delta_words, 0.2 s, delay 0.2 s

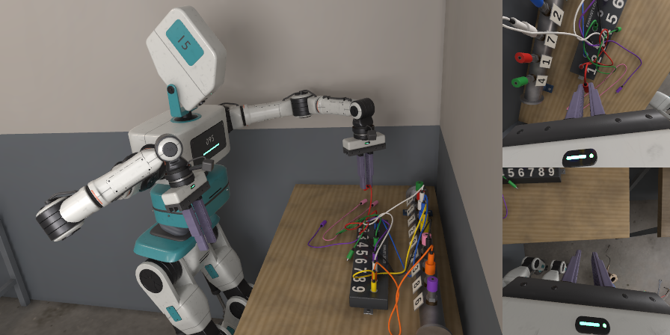R -180 610 1003, 22 97 -11, -44 0 -90, 27. L 309 691 1404, 2 100 -5, -97 1 -24, 13. Base. Camera 1659, -4 39 92, 99 11 0

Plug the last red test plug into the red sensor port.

R right 0 L right 18 up 26 near 49 tipnear 14 ccw 24 tipright 7 close 13 B500500500
